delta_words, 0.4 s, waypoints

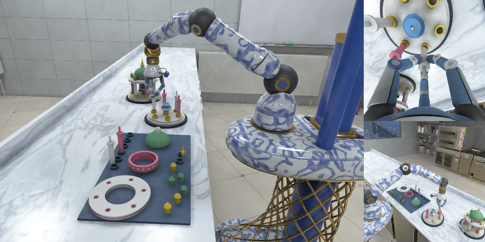R -130 384 1162, 0 100 0, -94 0 -33, 13, tips 0 -15 146, 12 7 147, -14 8 146. Base. Camera 509, 1 41 91, 100 -2 0

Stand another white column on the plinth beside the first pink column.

R left 1 down 2 near 1 tipaway 0 close 13t500504498i494497497m505497497
